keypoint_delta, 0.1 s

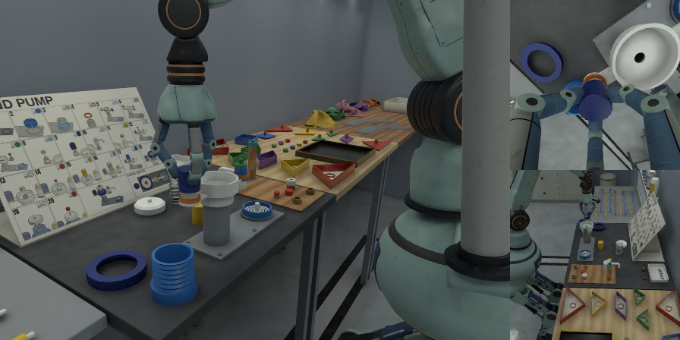R -106 203 589, 1 100 -1, 99 -1 -11, 29, tips 0 -22 145, 19 12 146, -19 12 146. Base. Camera 376, 1 31 95, 100 -4 0

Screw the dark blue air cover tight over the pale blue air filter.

R500503500494500501506500499t500539472i455473453m546473451 B500500500
